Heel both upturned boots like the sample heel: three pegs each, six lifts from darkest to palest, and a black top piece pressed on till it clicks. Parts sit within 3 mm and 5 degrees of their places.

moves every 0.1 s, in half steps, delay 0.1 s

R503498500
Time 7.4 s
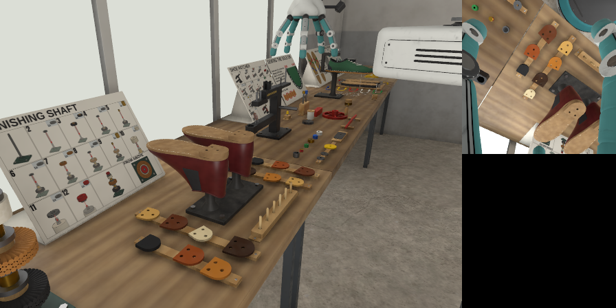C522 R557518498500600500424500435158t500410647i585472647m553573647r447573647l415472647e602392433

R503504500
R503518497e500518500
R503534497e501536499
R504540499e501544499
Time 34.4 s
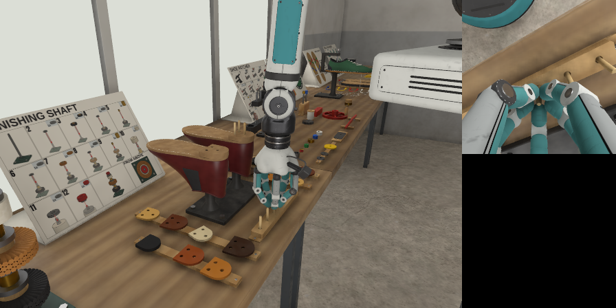C522 R530603427500600500408500540010t500488647i512497648m508511647r493510647l487496647e546439423

Rt500507499i492502501m496495499r505493501l507502500
Rm495493501l508502501
Rt500504498i493503497m495492500r504493498l509502499
R503496500t500505497i492503495m496495495r505493493l508502494
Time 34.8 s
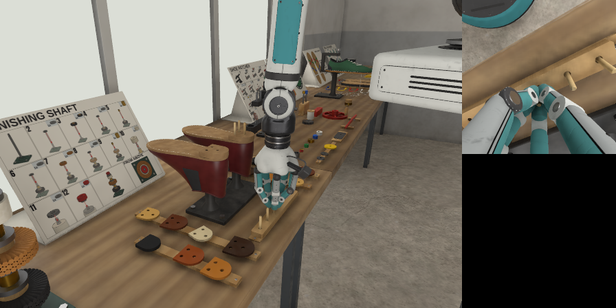C522 R530603427500600500408500540005t500491649i509497651m507509650r494509651l490497651e546439423

R503480500
R503462500l505502494
R497438503r504495496
R494422505
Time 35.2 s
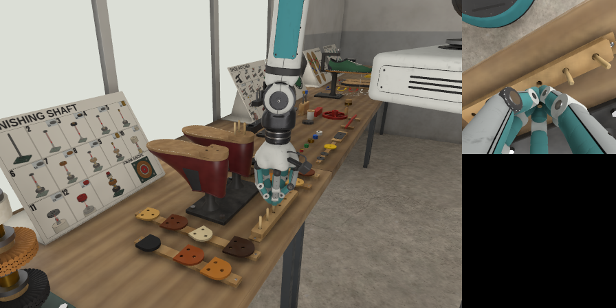C522 R530599427500600500408500540003t500492648i508498650m506508648r494508649l491498649e548436423

R490408507
R490400507
R488396508
R487396506
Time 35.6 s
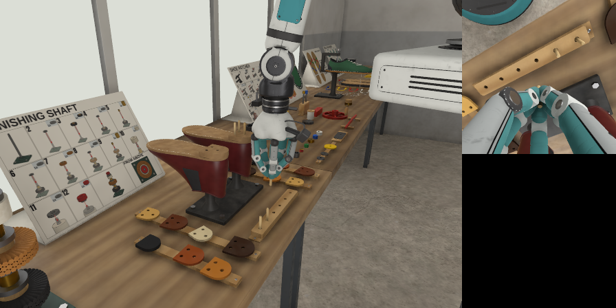C522 R527580428500600500408500540003t500492648i508498650m506508647r494509649l491498648e561421420

R474402507t500505498i492501497m498497498
R457412509
R431438511
R413466511
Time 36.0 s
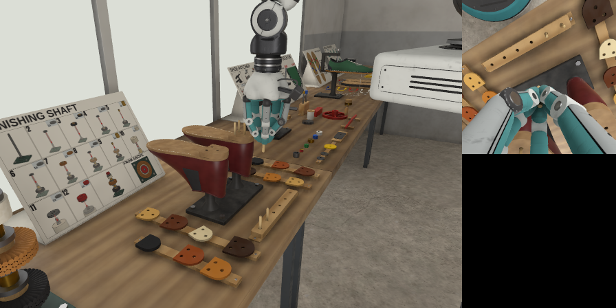C522 R521558430500600500408500540003t500492648i508498651m506509647r494509649l491498648e574410417

R406492509
R410506508
R430510506
R455506503
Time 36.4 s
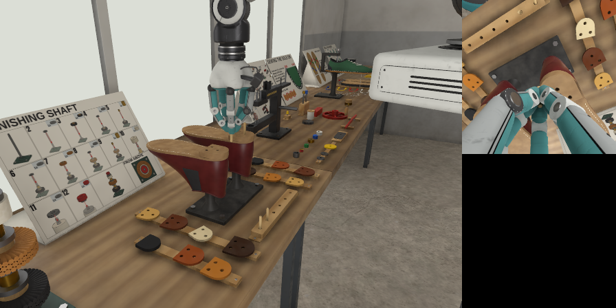C522 R501555432501600500408500540003t500492648i508498651m506509647r494509649l491499648e566415418

R480502502
hold
hold
hold
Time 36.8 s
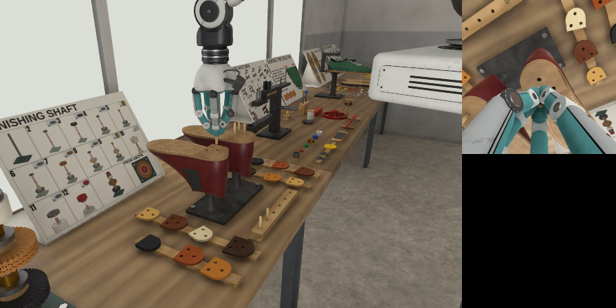C522 R495556433500600500408500540003t500492648i508498651m506509647r494509649l491498648e562419418

R503506500492500500500
R503514500486500496500
R504516502489500497500
R503514500493500498500
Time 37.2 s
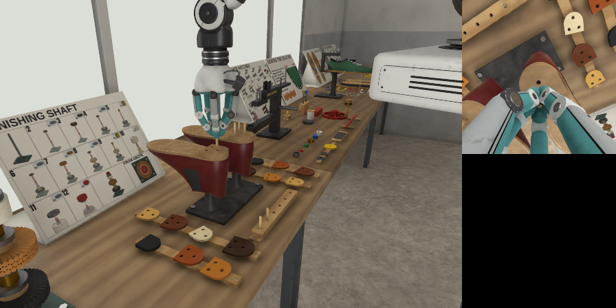C522 R495558433501600495408503540003t500492648i508498651m506509647r494509649l491498648e561420420

R503510500
R504510502
R504514502
R503514500
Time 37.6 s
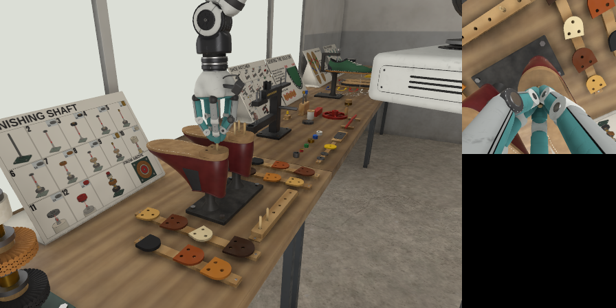C522 R495561433502600492408505539003t500492648i508498651m506509647r494509649l491499648e559422422

R503508500t500505497i491501495l506501496
hold
hold
Rt500502499i496501498m499498499r502497499l503501499
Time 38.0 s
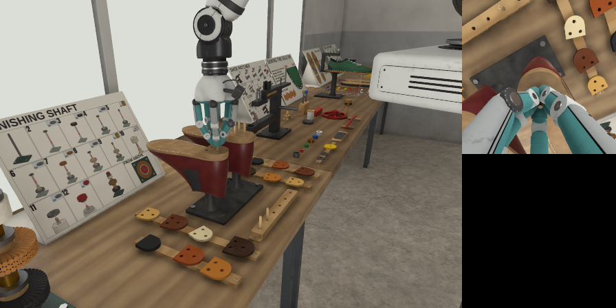C522 R495563433502600492408505539003t500493648i508498650m506509647r494509649l491499647e558423422

R503498500t500500501i500500501m500500501r500500501l500500501
Rt500499500i501500499m500501500r500501500
Ri501500497m500501499r500501499l499500499
Rt500499499i502500497m501501499r499501499l499499499
